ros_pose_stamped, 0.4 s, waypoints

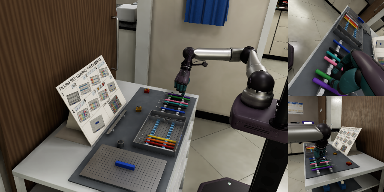R 446 -52 913, 0 0 -100, -13 99 0, 5, tips 15 33 124, 16 61 125, 6 44 74, -10 40 66, -21 39 60. Base. Camera 58 1297 1646, 38 -79 -48, -89 -45 5
pose: {position: {x: 0.4462, y: -0.0522, z: 0.9127}, orientation: {x: -0.066, y: 0.998, z: 0.000, w: 0.002}}
gripper: {position: 0.0047}
thumb: {thumb_x: 0.0147, thumb_y: 0.0327, thumb_z: 0.1239}
index: {index_x: 0.0157, index_y: 0.0613, index_z: 0.1250}
middle: {middle_x: 0.0061, middle_y: 0.0436, middle_z: 0.0741}
ring: {ring_x: -0.0096, ring_y: 0.0402, ring_z: 0.0655}
little: {little_x: -0.0214, little_y: 0.0390, little_z: 0.0595}
base: {forward: 0.0000, left: 0.0000, turn_left: 0.000}

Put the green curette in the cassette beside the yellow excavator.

pose: {position: {x: 0.4646, y: -0.0499, z: 0.8942}, orientation: {x: -0.066, y: 0.998, z: -0.001, w: -0.003}}
thumb: {thumb_x: 0.0147, thumb_y: 0.0334, thumb_z: 0.1240}
index: {index_x: 0.0152, index_y: 0.0613, index_z: 0.1250}
middle: {middle_x: 0.0061, middle_y: 0.0437, middle_z: 0.0738}
ring: {ring_x: -0.0096, ring_y: 0.0402, ring_z: 0.0657}
little: {little_x: -0.0208, little_y: 0.0390, little_z: 0.0590}
base: {forward: 0.0000, left: 0.0001, turn_left: 0.000}
